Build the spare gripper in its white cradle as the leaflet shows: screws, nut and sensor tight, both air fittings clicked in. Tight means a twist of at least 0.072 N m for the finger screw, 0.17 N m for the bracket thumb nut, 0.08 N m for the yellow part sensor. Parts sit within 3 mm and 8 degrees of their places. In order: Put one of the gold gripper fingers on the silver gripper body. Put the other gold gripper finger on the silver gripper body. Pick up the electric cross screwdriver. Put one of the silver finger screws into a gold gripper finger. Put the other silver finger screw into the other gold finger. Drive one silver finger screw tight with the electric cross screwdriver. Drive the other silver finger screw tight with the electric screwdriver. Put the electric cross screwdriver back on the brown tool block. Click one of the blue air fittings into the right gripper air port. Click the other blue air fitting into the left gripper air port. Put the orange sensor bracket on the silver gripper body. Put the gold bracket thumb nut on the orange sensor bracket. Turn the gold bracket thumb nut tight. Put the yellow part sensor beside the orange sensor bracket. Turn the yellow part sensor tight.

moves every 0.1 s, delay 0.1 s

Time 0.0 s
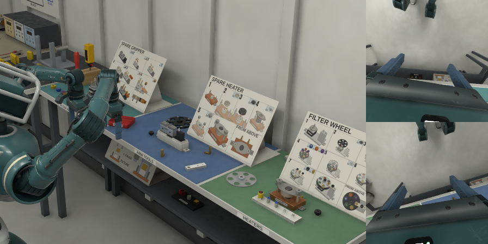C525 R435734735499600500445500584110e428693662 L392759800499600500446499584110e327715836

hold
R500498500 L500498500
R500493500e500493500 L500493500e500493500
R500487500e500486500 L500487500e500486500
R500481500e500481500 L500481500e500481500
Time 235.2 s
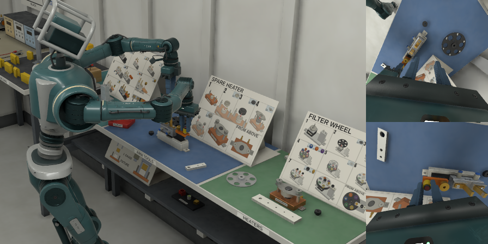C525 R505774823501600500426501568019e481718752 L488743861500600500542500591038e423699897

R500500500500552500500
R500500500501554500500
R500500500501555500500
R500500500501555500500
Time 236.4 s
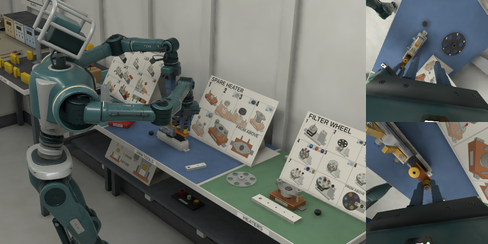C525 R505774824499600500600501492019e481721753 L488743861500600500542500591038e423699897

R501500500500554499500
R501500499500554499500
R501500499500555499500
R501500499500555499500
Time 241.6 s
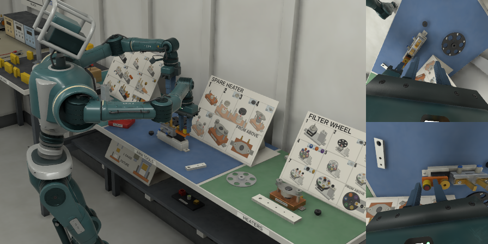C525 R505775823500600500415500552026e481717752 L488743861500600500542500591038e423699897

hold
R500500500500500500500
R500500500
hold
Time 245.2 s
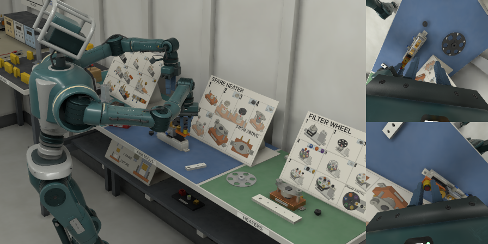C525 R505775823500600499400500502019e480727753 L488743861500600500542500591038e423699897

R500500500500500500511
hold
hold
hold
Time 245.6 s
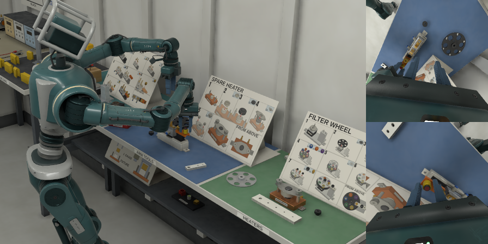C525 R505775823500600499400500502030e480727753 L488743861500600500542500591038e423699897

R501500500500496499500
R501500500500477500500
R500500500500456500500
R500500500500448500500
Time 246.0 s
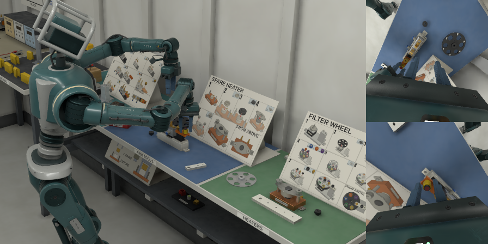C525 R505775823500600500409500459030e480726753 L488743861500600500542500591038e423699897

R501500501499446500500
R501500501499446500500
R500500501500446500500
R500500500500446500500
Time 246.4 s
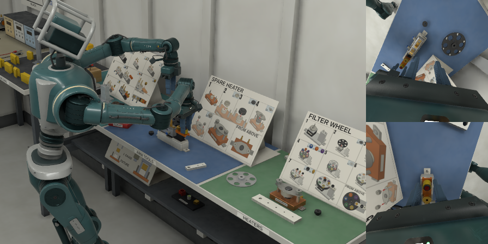C525 R506775824500600500459500409030e480724753 L488743861500600500542500591038e423699897

R500500500500446500500
R500500501500446500500
R500500501499450500470
R500500500499468500500
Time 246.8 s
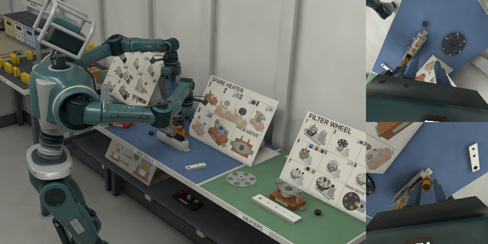C525 R506775824500600500536500407028e481723753 L488743861500600500542500591038e423699897

R500500500500489500500
hold
R500500500500504500500
R500500499500522500500
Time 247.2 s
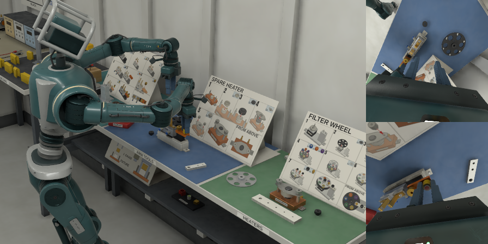C525 R506775824500600499544499410019e481722753 L488743861500600500542500591038e423699897

R500500499501541500500
R500500499501549500500
R500500499501551500500
R500500499501552500500
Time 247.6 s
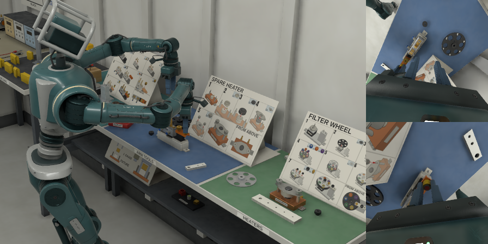C525 R505775824500600500467500406019e481724753 L488743861500600500542500591038e423699897

R501500499501551500500
R501500499500551500500
R501500499500551500500
R500500499501552500500
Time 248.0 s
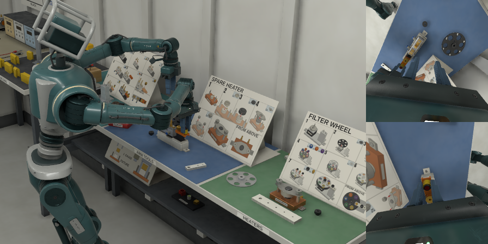C525 R505775823500600500410500456020e480725753 L488743861500600500542500591038e423699897

R500500499500549499500
R500500500500532500500
R500500501500515500500
R500500501500507500500
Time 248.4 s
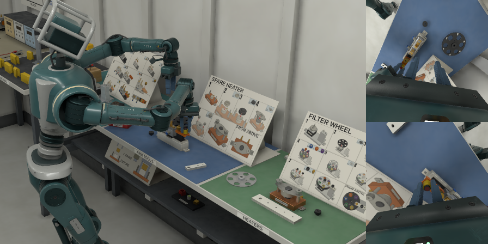C525 R505775823500600499400500494020e480726753 L488743861500600500542500591038e423699897

R500500501500506500500
R500500500501506500500
R500500500501505500500
R500500500500504500500
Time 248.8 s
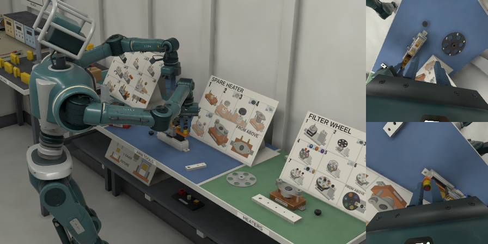C525 R505775823500600500400500500020e480727753 L488743861500600500542500591038e423699897

hold
hold
R500500500500501500512
hold
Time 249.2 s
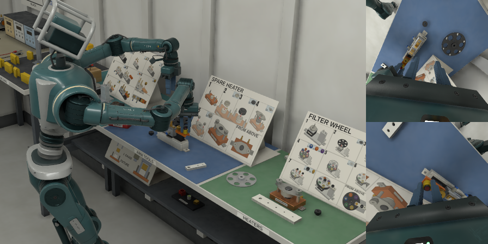C525 R505775823500600500400500501027e480727753 L488743861500600500542500591038e423699897

hold
hold
hold
R500499500
R500496500
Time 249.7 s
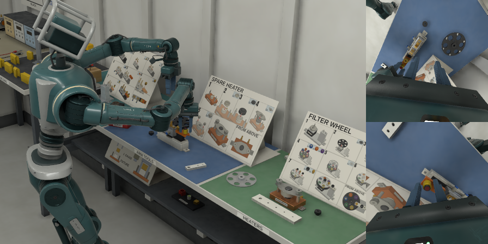C525 R505775823500600499400500502031e480727753 L488743861500600500542500591038e423699897

R500491500
R500486500
R500481500
R500475501
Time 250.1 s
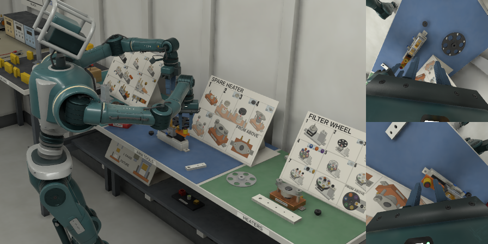C525 R505768823500600500400500502031e480724753 L488743861500600500542500591038e423699897

R499470501
R499468500
R500467500
R500467500
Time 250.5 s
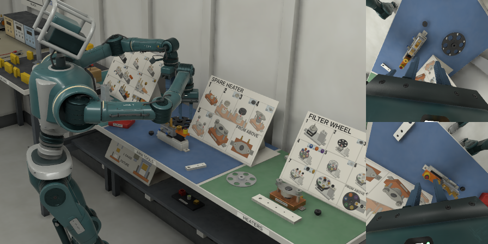C525 R505755823500600500400500502031e481717755 L488743861500600500542500591038e423699897

R500473500e500480501 Le500500500
R500482500e500479500
R500491499
R500497500
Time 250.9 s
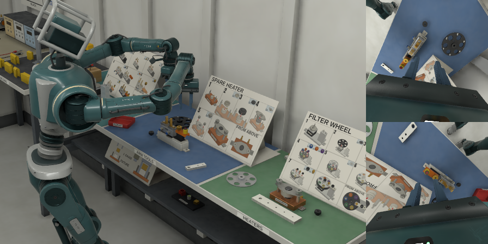C525 R505747823500600500400500502031e481709755 L488743861500600500542500591038e423699897

hold
hold
hold
hold
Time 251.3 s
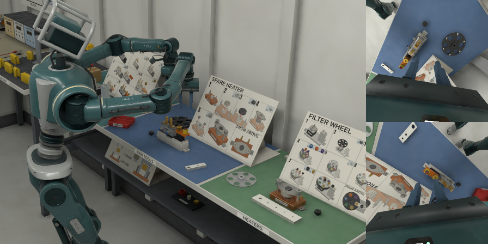C525 R505746823500600500400500502031e481709755 L488743861500600500542500591038e423699897

hold
hold
hold
hold
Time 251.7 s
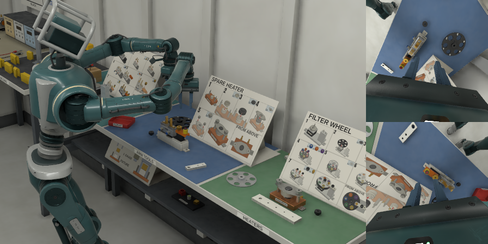C525 R505746823500600500400500502031e481709755 L488743861500600500542500591038e423699897

done
